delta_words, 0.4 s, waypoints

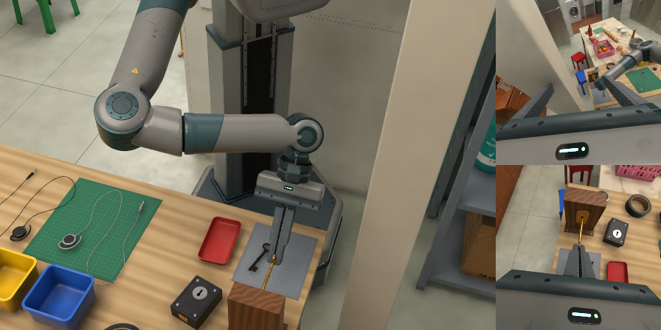R 58 965 691, -19 82 -53, -94 0 33, 4. L 257 493 948, -28 53 -80, -91 11 39, 128. Camera 1064, 0 71 70, 100 0 0

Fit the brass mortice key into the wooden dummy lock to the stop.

R left 3 down 17 near 8 tipaway 0 close 4 L right 0 tipaway 0
